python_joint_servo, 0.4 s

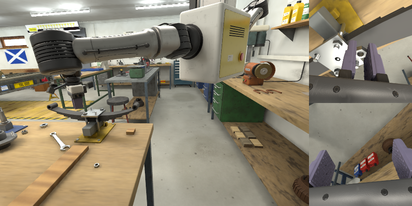R joints 20 125 -22 139 114 -67 31, 275 -415 336, 0 0 -100, 0 -100 0, 94. L joints 71 79 -84 104 83 -80 111, 439 486 155, 0 0 -100, 100 -8 0, 16. Torso joints 441. Base. Camera -347 710 383, 70 -65 -30, -69 -72 -4
right.servo_j([0.344, 2.182, -0.376, 2.418, 1.995, -1.177, 0.540])
right.gripper.move(0.094)
left.servo_j([1.247, 1.380, -1.458, 1.822, 1.456, -1.389, 1.943])
left.gripper.move(0.016)
torso.move(0.441)
base.move(0.000, 0.000, 0.000)

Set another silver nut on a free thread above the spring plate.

right.servo_j([0.346, 2.183, -0.375, 2.417, 1.998, -1.179, 0.538])
left.servo_j([1.325, 1.347, -1.516, 1.902, 1.458, -1.417, 2.520])
left.gripper.move(0.000)
torso.move(0.440)
